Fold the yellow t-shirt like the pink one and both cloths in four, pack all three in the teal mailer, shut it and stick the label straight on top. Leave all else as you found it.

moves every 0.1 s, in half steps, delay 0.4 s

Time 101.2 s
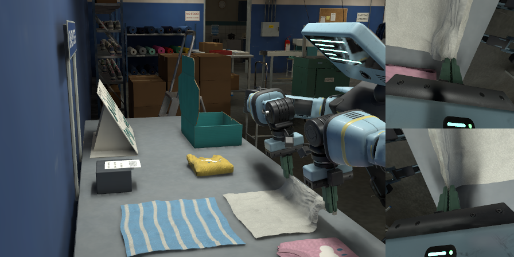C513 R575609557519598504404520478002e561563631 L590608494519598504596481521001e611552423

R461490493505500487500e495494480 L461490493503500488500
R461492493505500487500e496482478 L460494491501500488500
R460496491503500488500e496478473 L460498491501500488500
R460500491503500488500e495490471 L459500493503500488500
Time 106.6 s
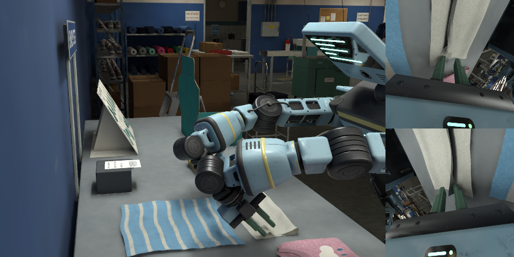C513 R535618548570570515432571484019e559565582 L549618487569571515569430516020e586563470

R485478496494498525500e494460538 L485478496496500520500e508460467
R488472497494500529500e494450556 L488474497495500522500e515456457
R490470498493500530500 L490474498494500525500e519446457
R495468498493500530500 L493474499495500527500e524438459
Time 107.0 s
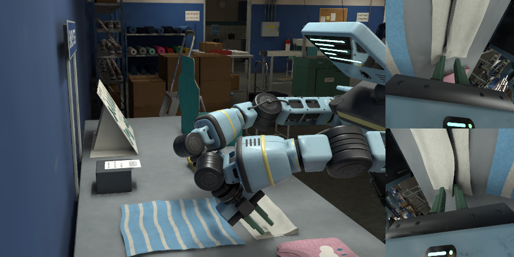C513 R533618548565574515427567483020e559563583 L547617486566573514572432516020e586562470

R499470498493502532500 L496476497495498527500
R503470496494508529500 L497476499494498525500
R507474496495514527500e508466552 L497478499494496525500e525464461
R514474493496516529500 L498478501492492524500e528472457
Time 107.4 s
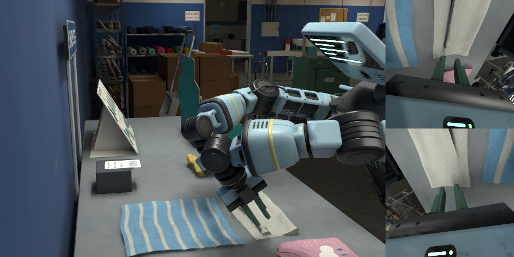C513 R530612548548587512415549480020e559552592 L545611486552585511583447518020e589552462

R524476490498518528500 L500476500492488524500e527474460
R532478489499518525500e517464534 L503476501493488521500e527472469
R534480488498516523500e512480534 L504476500493488521500e525474470
R534482488496512520500e508488530 L505480502493488521500e523482471
